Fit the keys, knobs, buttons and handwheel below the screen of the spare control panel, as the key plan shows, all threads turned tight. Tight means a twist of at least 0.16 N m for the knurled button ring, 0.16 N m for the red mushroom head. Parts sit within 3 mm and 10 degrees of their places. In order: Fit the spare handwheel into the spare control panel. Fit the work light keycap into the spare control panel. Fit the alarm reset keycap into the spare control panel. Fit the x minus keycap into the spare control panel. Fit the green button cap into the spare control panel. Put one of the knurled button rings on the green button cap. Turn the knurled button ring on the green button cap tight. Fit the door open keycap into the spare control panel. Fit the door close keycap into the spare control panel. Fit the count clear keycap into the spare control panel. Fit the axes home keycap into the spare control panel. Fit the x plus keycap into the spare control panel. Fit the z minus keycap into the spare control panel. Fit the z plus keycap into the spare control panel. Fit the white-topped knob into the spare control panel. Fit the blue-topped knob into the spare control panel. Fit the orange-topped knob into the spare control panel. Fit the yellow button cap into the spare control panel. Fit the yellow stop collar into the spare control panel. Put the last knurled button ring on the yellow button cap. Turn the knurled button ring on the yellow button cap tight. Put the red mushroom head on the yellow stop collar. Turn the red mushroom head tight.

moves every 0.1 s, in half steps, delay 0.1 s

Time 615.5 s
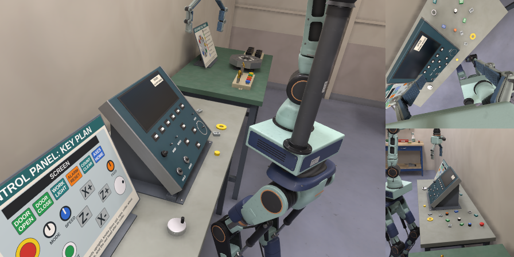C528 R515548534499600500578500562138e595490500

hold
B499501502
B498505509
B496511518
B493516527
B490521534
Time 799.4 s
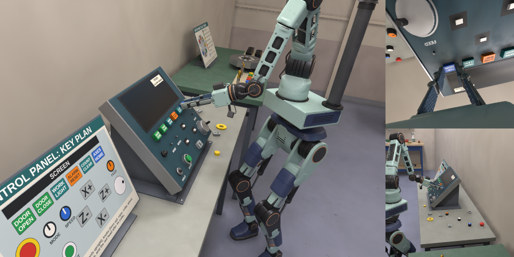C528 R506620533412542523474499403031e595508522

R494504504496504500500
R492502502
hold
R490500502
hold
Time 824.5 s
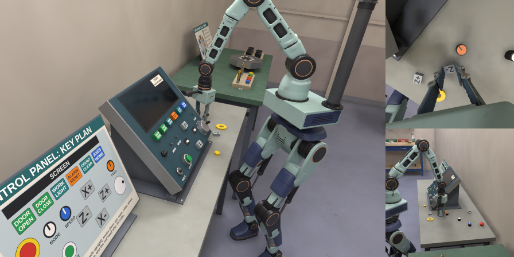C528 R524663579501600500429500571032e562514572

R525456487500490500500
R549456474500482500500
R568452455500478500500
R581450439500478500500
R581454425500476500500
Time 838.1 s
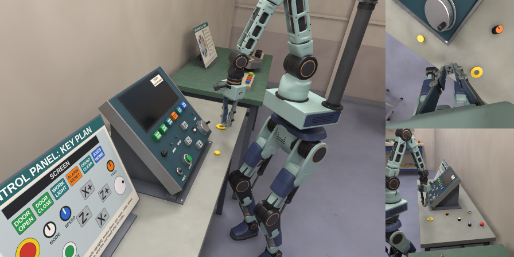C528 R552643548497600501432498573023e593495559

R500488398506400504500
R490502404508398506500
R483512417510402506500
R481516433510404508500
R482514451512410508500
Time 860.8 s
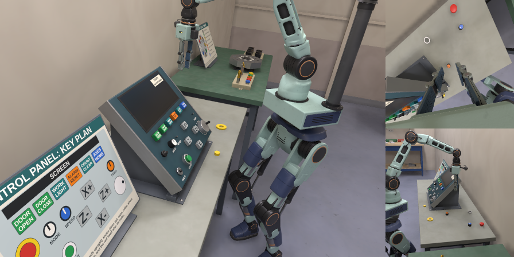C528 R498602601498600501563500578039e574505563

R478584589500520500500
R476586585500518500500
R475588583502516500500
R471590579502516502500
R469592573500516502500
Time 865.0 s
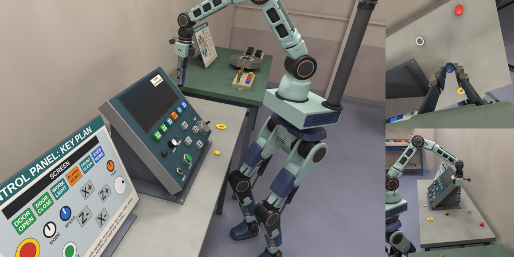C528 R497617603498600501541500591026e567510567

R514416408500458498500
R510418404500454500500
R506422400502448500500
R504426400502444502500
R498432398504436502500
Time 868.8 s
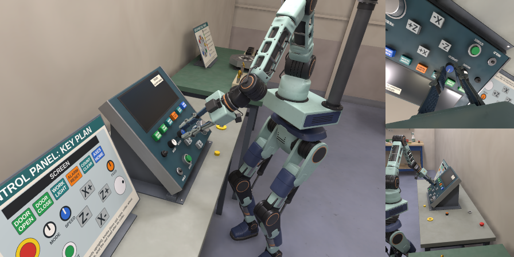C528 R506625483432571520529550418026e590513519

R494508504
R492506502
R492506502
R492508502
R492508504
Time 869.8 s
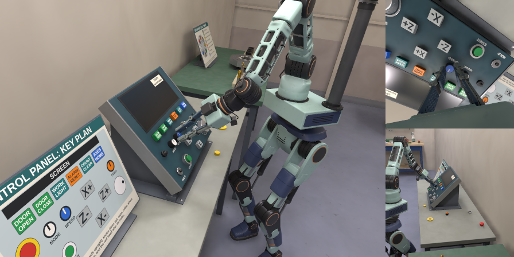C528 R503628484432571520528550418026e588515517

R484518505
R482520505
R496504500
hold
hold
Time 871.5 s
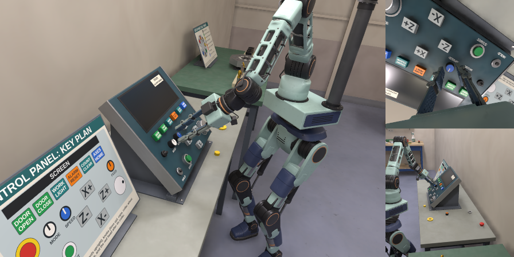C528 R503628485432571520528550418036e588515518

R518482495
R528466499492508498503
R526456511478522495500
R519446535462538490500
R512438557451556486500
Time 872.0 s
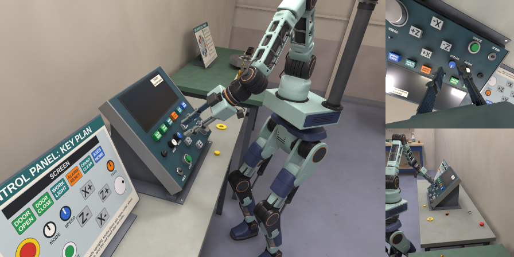C528 R508620486436575519520540411039e592510523

R503438564443570484500
R496452554445576484500
R488462546449580484500
R486468539453582484500
R484466541457586484500
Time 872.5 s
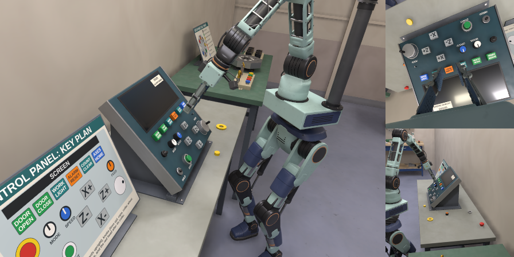C528 R508605501461591511451490414039e593499544

R484464545461588484500
R486458557467590485500
R487452572471590485500
R490448588475590487500
R494448602479590487500
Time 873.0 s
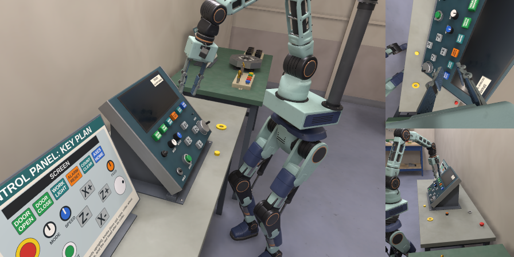C528 R504593519482598505403483485039e592497552

R499456610485588487500
R501466616488584490500
R505486618490578492500
R509506624492578492500
R511530617494574492500
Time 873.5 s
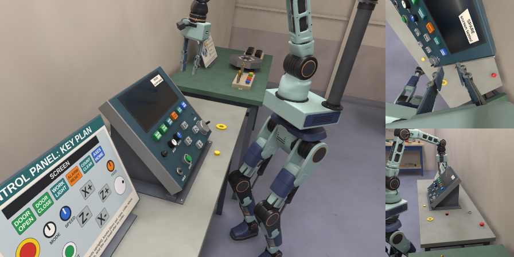C528 R505587551494600501421495561039e593495560

R510554604496570494500
R510578587498564496500
R509596572500556496500
R510606554500548498500
R508614540500544498500e450524488
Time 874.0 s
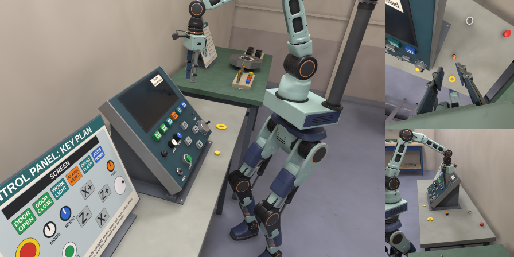C528 R507606572499600500463500593039e587497562

R509618528500540500500
R505622516500538500500
R506618508500536500500
R504610502502536500500
R502590498502528502500
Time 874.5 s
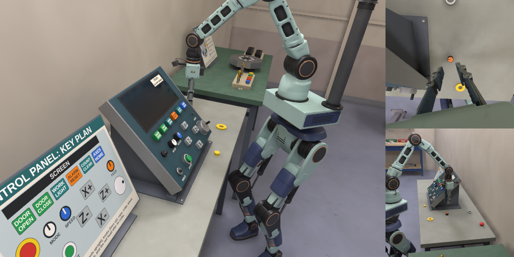C528 R509638578501600499499501600039e571507560

R502568496500514502500
R502538500
R500516500
hold
hold
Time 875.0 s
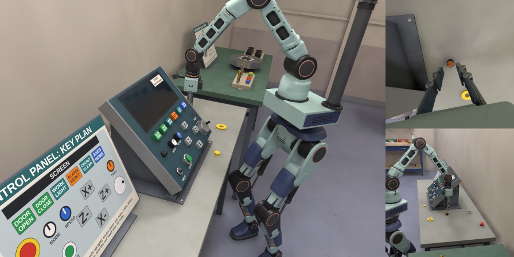C528 R509651577500600500509500600039e563514559

R500500500500500500500
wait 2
R500510502
R502520504
R502530504
R500534502
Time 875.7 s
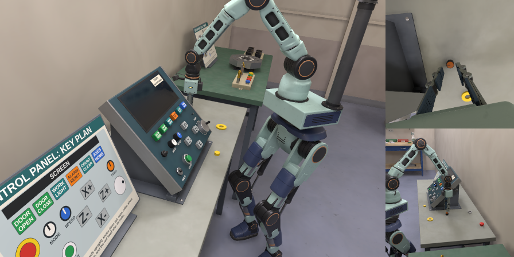C528 R509653578500600500509500600039e562515559

R500534502
R500530502
R500520500
R500512500502500500478
hold
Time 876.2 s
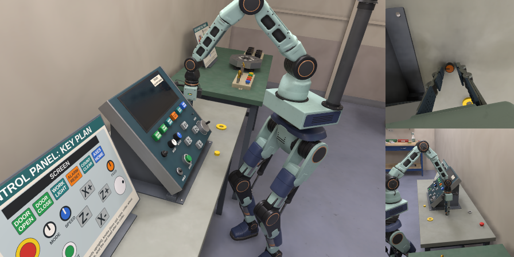C528 R509661578500600500509500600039e557520560

R502500500500500500500
hold
R500500500
hold
hold
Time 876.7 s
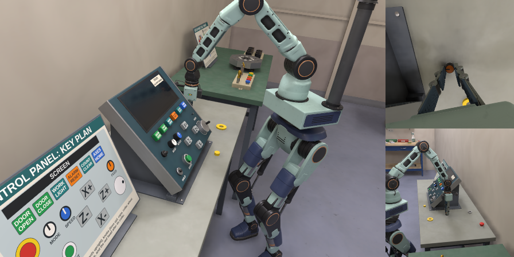C528 R509661578500600500510500600026e557520560

hold
R502480500500498500500
R506460498500492500500
R524442491500474500500
R547432480500456500500
R565422469500446500500
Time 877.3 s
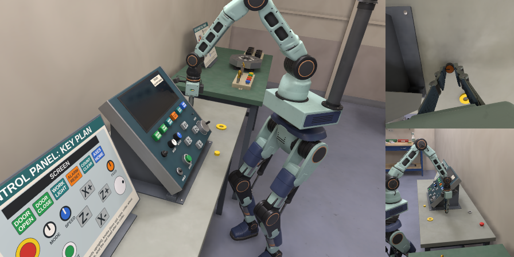C528 R511654577500600500500500600026e562514560

R574418459500440498500
R576418445502434498500
R571422435502428500500
R561430420502418500500
R548440410504410500500
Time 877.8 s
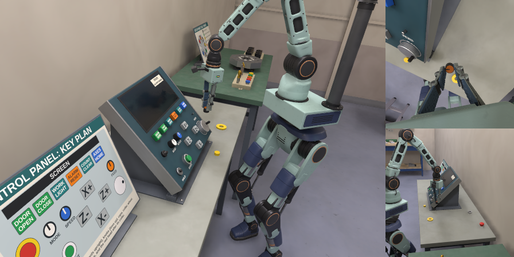C528 R530632565497600501444498583026e590496562

R530454403506404502500
R516470403506402504500
R502484408508404504500
R490494411510404506500
R485504419512404506500
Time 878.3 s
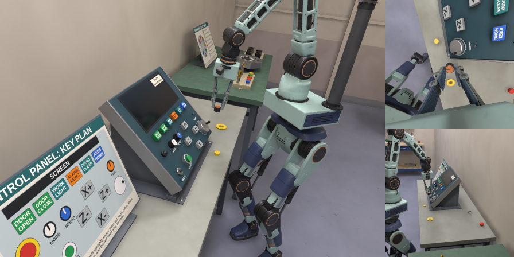C528 R538621540492600503401492508026e604492561

R481508425514404509500
R481512435518404509500
R482512443520406511500
R484510455522408511500
R487508465526408509500e497506476
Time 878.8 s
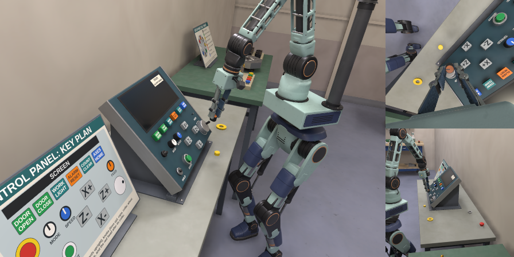C528 R533623521480598507433491426026e599494554

R491506480526420509500
R494504488524432509500
R498502496522446507500
R500500502520452505500
R500498506526444505500
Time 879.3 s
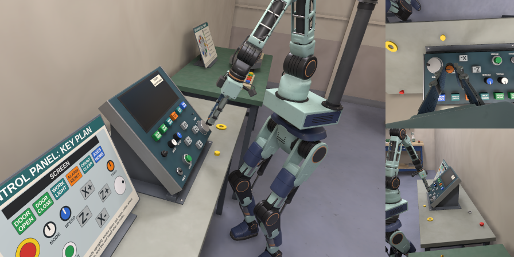C528 R531624515466594510497510401026e599495550

R501494514532434507500
R503490524542426510500
R501484534548422510500
R494482544552422510500
R490484550554426510500
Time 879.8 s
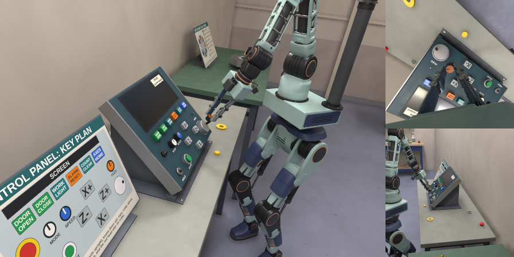C528 R532622520452586514553542427026e603494551

R484488549552434508500
R478494543550444508500
R475500533542456508500
R473508523536466505500
R471520517522480503500
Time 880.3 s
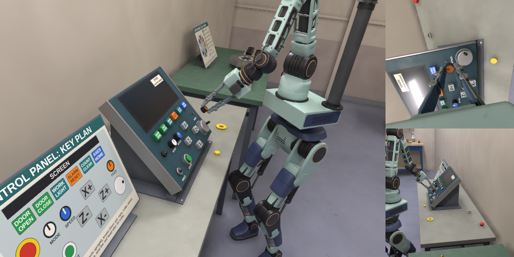C528 R527620532435574519574567492026e604493552

R472528511
R484520505
hold
hold
hold
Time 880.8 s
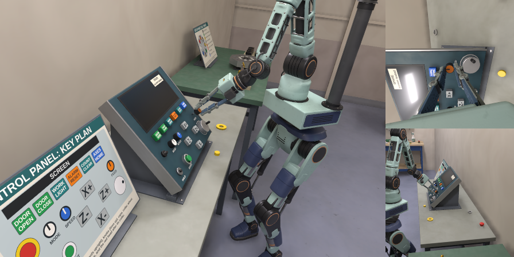C528 R521624535432571520573568505026e598496547

hold
R498500502502498500500
R494500504504496500500
R492502504502496500500
R492506502
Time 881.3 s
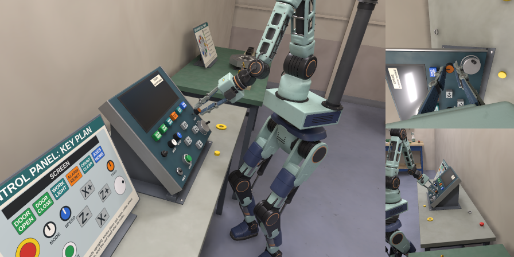C528 R520625535432571519573568508026e597496547

R494508502
R492508502
R492508502
R492508502
R492506504
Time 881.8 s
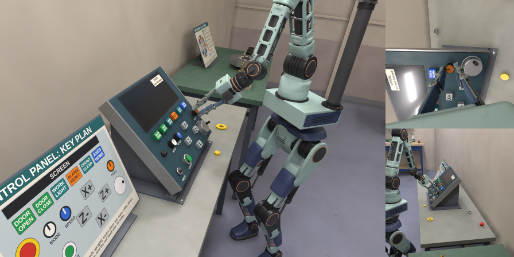C528 R518627536432571519573568507026e594498546

R492508504
R492508504
R492508504
R490510504
R486512503
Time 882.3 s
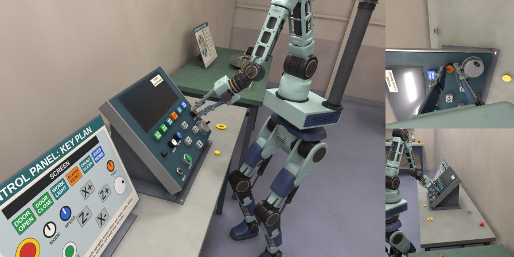C528 R517628536432571519573568508026e593499545

R484516505
R498502500
hold
hold
hold
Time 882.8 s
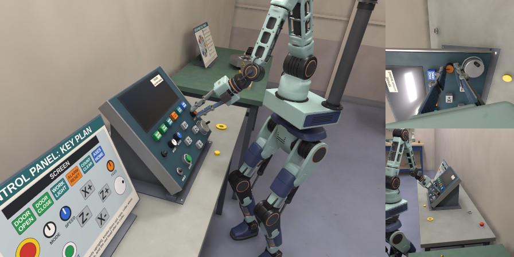C528 R517628536432571519573568507026e593499545

hold
hold
R500498500
R502496500
R504494500
hold
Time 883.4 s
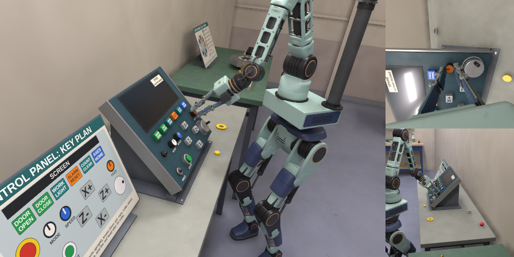C528 R517628536432571519573568507026e593499545

hold
R502498500
hold
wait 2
R500500500
hold
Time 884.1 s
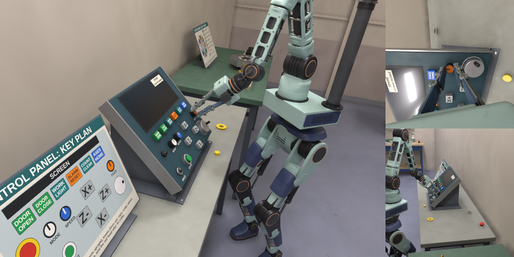C528 R517628536432571519573568507026e593499545

hold
hold
R500500500500500500510
hold
hold
hold
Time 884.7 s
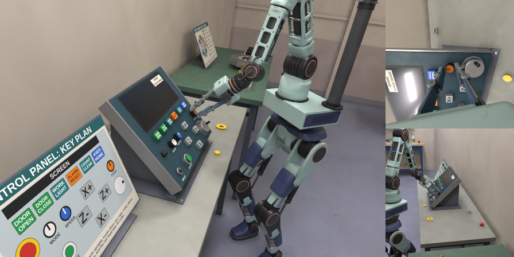C528 R517628536432571519573568507036e593499545

R504496500
R516482497
R530474489498502500500
R537482477490510498500
R540500464478522493500
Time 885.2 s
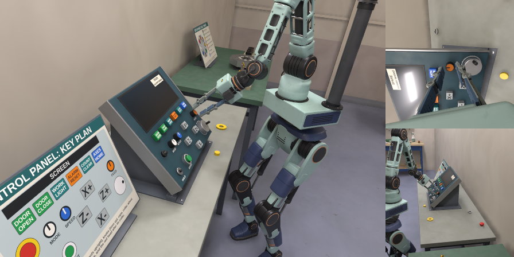C528 R522624534432571519573568505036e599496548

R550526446462540488500
R559540436451556486500
R552540448449564484500
R537530468453562482500
R525516483461554484500
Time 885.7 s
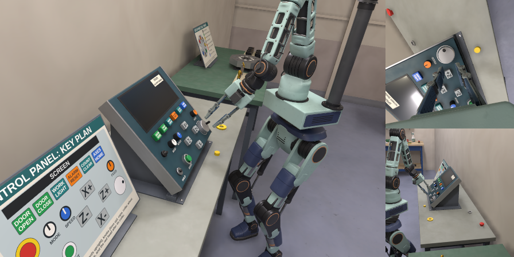C528 R534631522447583516571554454036e598497545

R516508489469548487500
R510504492473546485500
R508502494477544485500
R508502494481540487500
R508504494484536489500
